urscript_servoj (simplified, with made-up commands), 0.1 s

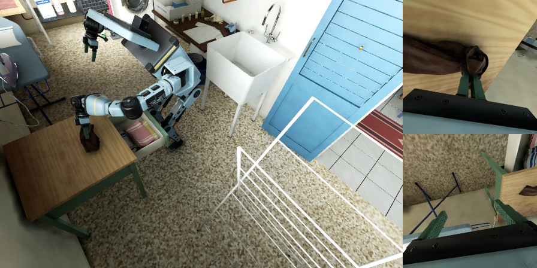R joints 117 76 -51 140 91 -100 62, 406 -316 962, 41 0 -91, 0 100 0, 110. L joints 119 13 -95 69 56 -97 51, 671 163 785, 30 48 -83, 0 87 50, 7. Torso joints 291. Base. Camera 645 1052 1806, -43 -40 -81, -77 62 10
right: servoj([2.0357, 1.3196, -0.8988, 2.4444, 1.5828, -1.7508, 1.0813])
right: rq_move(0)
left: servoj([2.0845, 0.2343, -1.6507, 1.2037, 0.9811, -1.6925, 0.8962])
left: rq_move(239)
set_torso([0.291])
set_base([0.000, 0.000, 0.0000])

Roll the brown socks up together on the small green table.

right: servoj([2.0306, 1.3226, -0.9013, 2.4463, 1.5788, -1.7452, 1.0802])
left: servoj([2.0908, 0.1814, -1.7131, 1.1618, 0.9722, -1.7023, 0.8914])
left: rq_move(241)
set_torso([0.293])
